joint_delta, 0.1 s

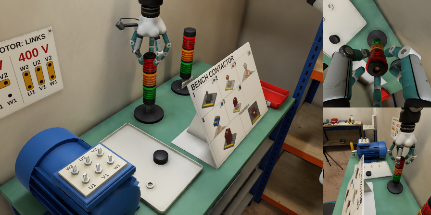R joints 1 60 50 0 70 92, 781 -11 258, 0 0 -100, -4 -100 0, 62, tips 0 -39 147, 37 -13 146, 23 31 146, -22 32 147, -37 -12 146. Torso joints 807. Camera 191 695 737, 48 -64 -61, -78 -62 4

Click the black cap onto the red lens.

R500485498500518500499t500499500i500500500m500500500r500500500l499500500
